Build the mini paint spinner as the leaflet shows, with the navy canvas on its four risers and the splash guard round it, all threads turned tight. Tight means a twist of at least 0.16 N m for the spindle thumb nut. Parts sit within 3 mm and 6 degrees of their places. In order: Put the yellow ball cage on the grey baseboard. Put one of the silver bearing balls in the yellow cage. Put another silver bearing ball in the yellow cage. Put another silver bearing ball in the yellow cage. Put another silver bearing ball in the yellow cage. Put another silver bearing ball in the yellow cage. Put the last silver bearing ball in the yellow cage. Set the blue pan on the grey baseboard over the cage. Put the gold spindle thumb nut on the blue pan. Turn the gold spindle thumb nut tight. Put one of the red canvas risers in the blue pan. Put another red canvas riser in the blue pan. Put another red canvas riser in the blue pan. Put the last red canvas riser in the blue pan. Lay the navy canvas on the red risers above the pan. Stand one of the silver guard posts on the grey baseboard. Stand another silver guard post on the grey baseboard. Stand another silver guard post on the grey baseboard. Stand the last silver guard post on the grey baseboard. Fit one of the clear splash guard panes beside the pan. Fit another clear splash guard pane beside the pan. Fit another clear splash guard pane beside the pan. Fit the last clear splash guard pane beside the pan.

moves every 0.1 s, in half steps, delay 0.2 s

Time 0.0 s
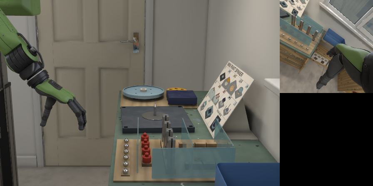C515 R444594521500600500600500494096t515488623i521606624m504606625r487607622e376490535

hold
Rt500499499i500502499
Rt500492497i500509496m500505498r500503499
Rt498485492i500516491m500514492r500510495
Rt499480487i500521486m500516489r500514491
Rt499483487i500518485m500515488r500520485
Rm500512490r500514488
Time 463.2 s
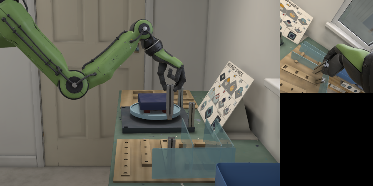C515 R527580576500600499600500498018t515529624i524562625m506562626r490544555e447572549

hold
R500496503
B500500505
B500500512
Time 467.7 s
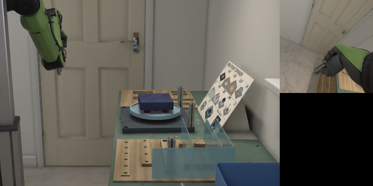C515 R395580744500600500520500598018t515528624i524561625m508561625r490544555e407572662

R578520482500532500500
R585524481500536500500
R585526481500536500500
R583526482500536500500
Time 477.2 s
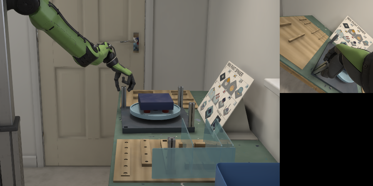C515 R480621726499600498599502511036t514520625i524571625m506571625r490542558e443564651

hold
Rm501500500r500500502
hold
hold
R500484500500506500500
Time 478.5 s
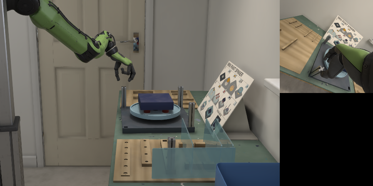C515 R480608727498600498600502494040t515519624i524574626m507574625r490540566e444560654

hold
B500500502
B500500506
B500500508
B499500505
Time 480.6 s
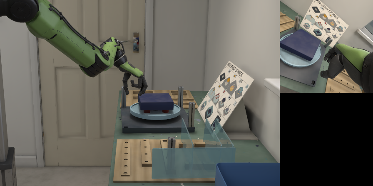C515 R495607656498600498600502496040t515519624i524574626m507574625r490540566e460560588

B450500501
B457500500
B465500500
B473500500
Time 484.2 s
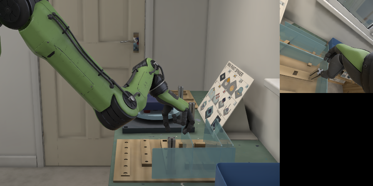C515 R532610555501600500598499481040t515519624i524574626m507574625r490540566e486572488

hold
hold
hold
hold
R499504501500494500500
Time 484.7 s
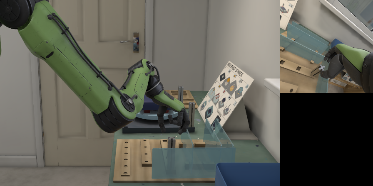C515 R528611556500600500599500489040t515519624i524574626m507574625r490540566e484573487

R499508501499488499500
R499512501499484499500
R499516501499484499500
R499526501500488500500
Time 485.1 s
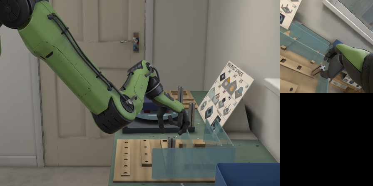C515 R528612556501600500600499494040t515519624i524574626m507574625r490540566e484573486

R499532501501494501500
R500534500501496501500
R500528500501498501500
R499516499
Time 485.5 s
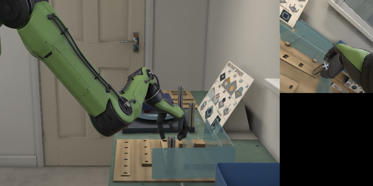C515 R528617556501600499600499502040t515519624i524574626m507574625r490540566e483574484

hold
R500500500
hold
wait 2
Rt500506500i500494500m500495500
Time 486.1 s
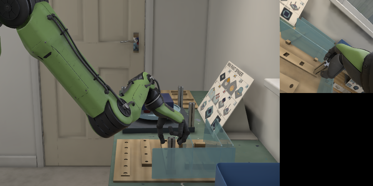C515 R528621556500600500600500503040t515519624i524574626m507574625r490540566e482575483

hold
Ri500494500m500495500
Rt500505500i500494500m500495500
Rt500504500i500494500m500495500
Rt500504500i500494500m500495500
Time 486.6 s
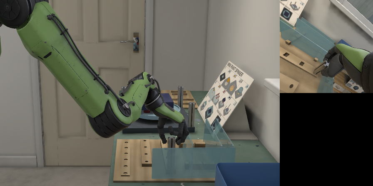C515 R528621556500600500600500502029t515525624i524567626m507569625r490540566e482575483

Rt500505500i499499500m500495500
Rt500500499m500495500
Rt500504499i499496499m500498499
Rt501512497i499491498m499496498r500500498
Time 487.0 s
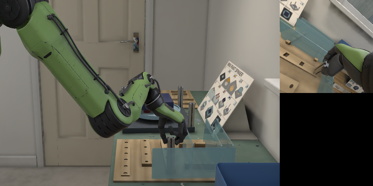C515 R528621556500600500600500502021t515527625i524564626m507564626r490540566e482575483

Rt502521494i499489497m499493497r500500497
Rt502524492i498488496m499491496
Ri498487496m500490496r500500497
Rt502522493r500500497
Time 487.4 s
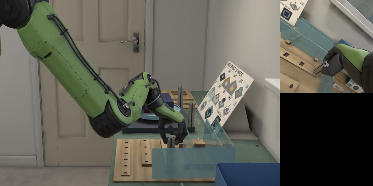C515 R528621556500600500600500502019t515529624i524562626m506563625r490540563e482575483

hold
Rr500501497
hold
R499490501500504500500
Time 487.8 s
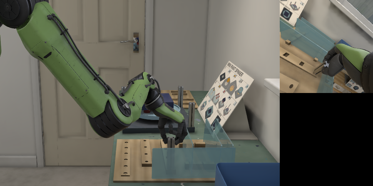C515 R528621556500600500600500502018t515529624i524562626m507562625r490540560e482575483

R499474501500512500500t503522493r500501498
R497456503500516500500
R493444504500516500500
R486446505r500501499
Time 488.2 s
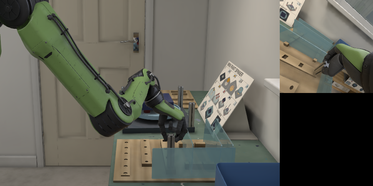C515 R528617556500600500600500497018t515529624i524562626m507562625r490542557e483575484

R474458507499498501500
R461472510499484501500
R451478514500474500500
R444480515500468500500
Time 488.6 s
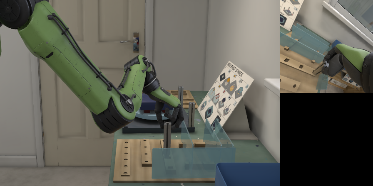C515 R523607557500600500600500494018t515529624i524562626m507562625r490543556e484573487

R438480518500464500500
R437480519500462500500
R435482520499462501500
R432482520499464501500
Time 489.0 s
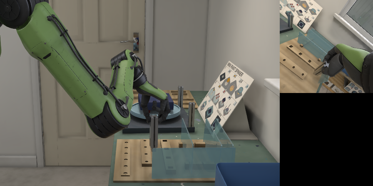C515 R511602561500600500598500519018t515529624i524562626m507562625r490543556e481576485

R432482520501464501500
R432480520500464500500
R432480520500462500500
R431482521500462500500
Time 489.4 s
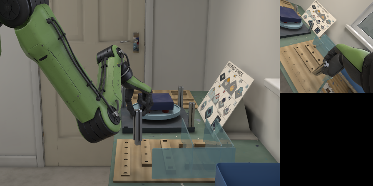C515 R497598565500600500589500545018t515529624i524562626m507562625r490543556e475580485

R429482523501464501500
R429482523501464501500
R428482521500462500500
R427482520499462501500
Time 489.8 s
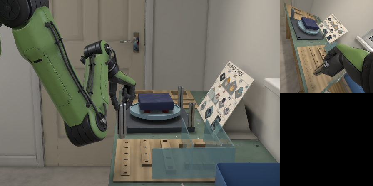C515 R485595569500600500576500565018t515529624i524562626m507562625r490543556e466584488

R428482521499464501500
R431484521501466501500
R432486520501466501500t504522493i498487495
R442490516500470500500
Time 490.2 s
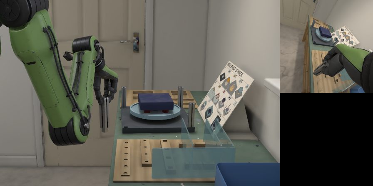C515 R470591573500600499555500584018t515529624i524562626m507562625r490543556e454588495

R457494512500478500500
R474496507500488500500
hold
hold
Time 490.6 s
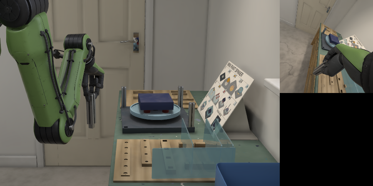C515 R457589577500600500534500594018t516529624i524562626m507562625r490543556e443589500

hold
R497504500500500500500
R497518500e499518501
R500534500e500536503
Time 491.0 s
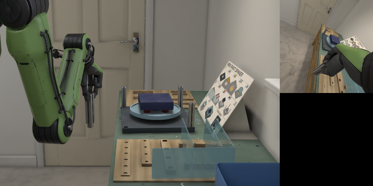C515 R457589577500600500533500594018t516529624i524562626m507562625r490543556e441589501

R500544500e501544501
R501544501e499542499
R500540500e500540500
R499526499e501532504
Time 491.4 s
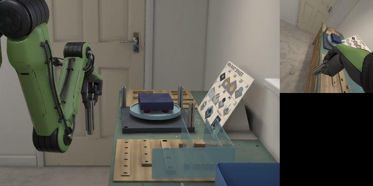C515 R456595577500600500533500594018t516529624i524562626m507562625r490543556e441596500

hold
hold
hold
R500500500
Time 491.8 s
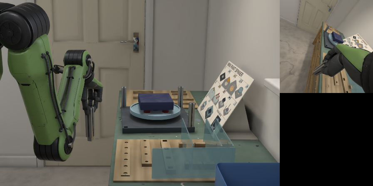C515 R456601577500600500533500594018t516529624i524562626m507562625r490543556e441602501

hold
B500500501
B500500508
B500500520
R499500501 B500500532
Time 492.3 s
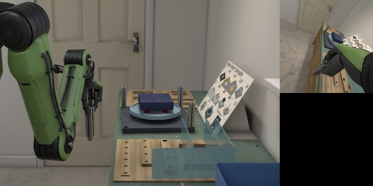C515 R456601577500600500533500594018t516529624i524562626m507562625r490543556e441602501

B500500543
B500500553
R497500500 B500500561
B500500568
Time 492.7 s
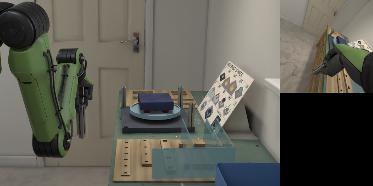C515 R445601584500600500523500597018t516529624i524562626m507562625r490543556e439602506

R497498500500500500500 B500500573
B500500577
B500500579
B500500579
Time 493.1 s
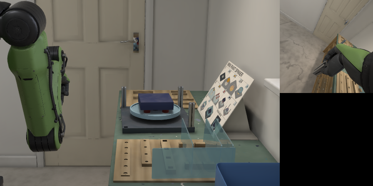C515 R421601594500600500502500600018t516529624i524562626m507562625r490543556e432602516

B500500577
B500500573
B500500568
R500500500 B500500560
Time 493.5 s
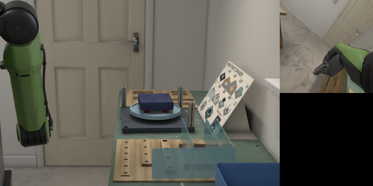C515 R396601599500600500482500598018t516529624i524562626m507562625r490543556e421602525

Rt502522493i498486495m499492496 B500500551
B500500541
B500500531
B500500520
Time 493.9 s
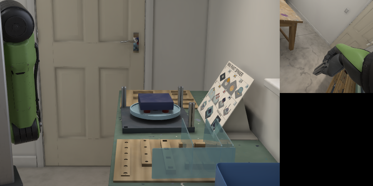C515 R373601599500600500464500593018t516529624i524562626m507562625r490543556e411602531

R501500499
hold
hold
R500498500
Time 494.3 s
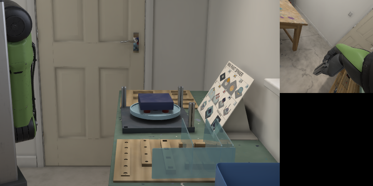C515 R366601597500600500458500591018t515529624i525562626m507562625r490543556e408602533

hold
hold
R506500519500508500500
R514498543500516500500
R527500567500526500500
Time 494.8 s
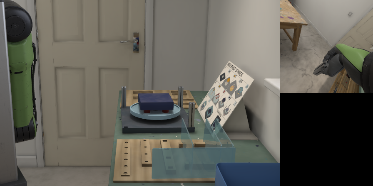C515 R366601598500600500458500591018t515529624i525562626m507562625r490543556e408602532

R536502580500532500500
R546502585499536499500
R553502584499538499500
R560502583501538499500
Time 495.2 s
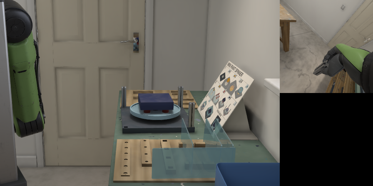C515 R371601610500600500475500597018t515529624i525562626m507562625r490543556e413599543

R565502579501538499500
R569502572500538500500
R574502568500538500500
R577504563501538499500
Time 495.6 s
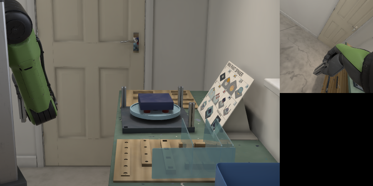C515 R381602626501600499499501600018t515529624i525562626m507562625r490543556e421593555

R579502558501538499500
R582502553499538499500
R585502550499538499500
R588504545501538499500
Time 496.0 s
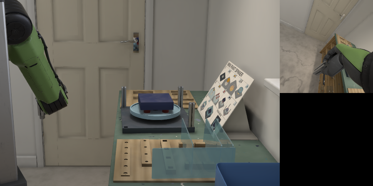C515 R399603642500600498531502595018t515529624i525562626m507562625r490543556e428586563

R588504539501536499500
R590502535501536499500
R592502531501538499500
R594504524501538499500
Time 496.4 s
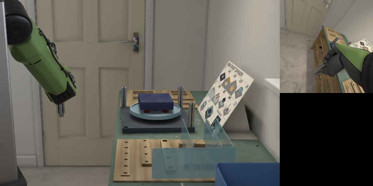C515 R417604652500600497557502582018t515529624i525562626m507562625r490543556e434579569

R594504518501538499500
R594504513501538499500t503522493i497485495m499492497
R594502510501538499500
R595504504501538499500
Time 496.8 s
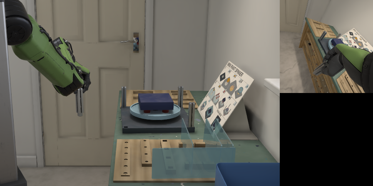C515 R437605658500600498578502563018t515529624i525562626m507562625r490543556e439573573

R595504498501538499500
R594504491501538499500
R594504486501538499500
R590506481501536499500
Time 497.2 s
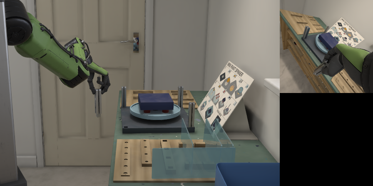C515 R457607660499600498592501538018t515529624i524562626m506562625r490543556e444566577

R585506478501534499500
R569512479501528499500
R552516480501520499500
R531526486
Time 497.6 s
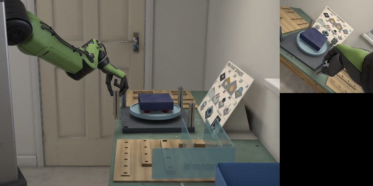C515 R477608656499600499599501512018t515529624i524562626m506562625r490543556e448560579

R516530491
R506520495
hold
hold
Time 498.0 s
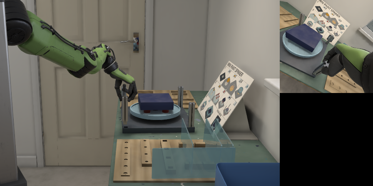C515 R485614653500600500600500503018t515529624i524562626m506562625r490543556e449559579

hold
hold
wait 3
R497498500i496484494m500492497
hold
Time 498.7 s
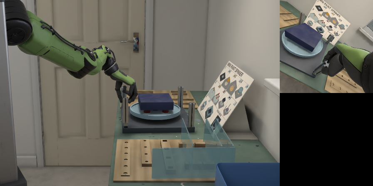C515 R485614653500600500600500503018t515529624i524562626m506562625r490543556e449559579

hold
hold
R500500500500498500500
R501502501501496499500
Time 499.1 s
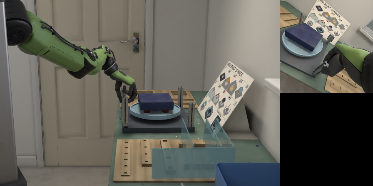C515 R485614653500600500600500503018t516529624i522562626m506562625r490543556e449559579

R501504501
R501502501501498499500
R499500501500498500500
Rt502522493i499485494m500493497
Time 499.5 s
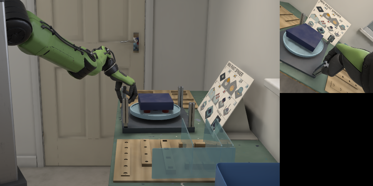C515 R485615654501600500600499505018t516529624i522562626m506562625r490543556e449560578

hold
R500500500
hold
hold
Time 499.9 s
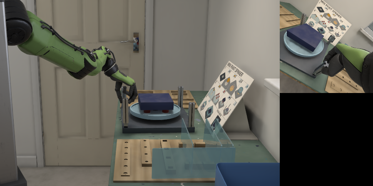C515 R485615654501600500600499506018t515529624i523562626m507562625r490543556e449560578

R500500500500498500500
hold
hold
R501502499
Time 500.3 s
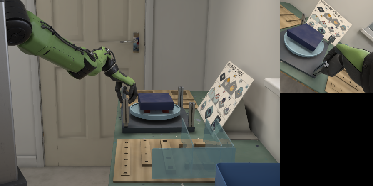C515 R485615654501600500600499506018t515529624i523562625m507562625r490543556e449560578

R501504499
R499506499
R499508499
R499510499
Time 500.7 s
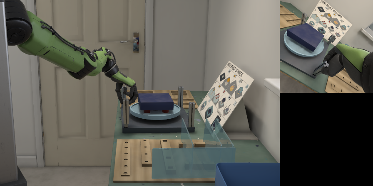C515 R486616654501600500600499506018t515529624i523562625m507562625r490543556e449560578

hold
R500510500499498501500
hold
hold
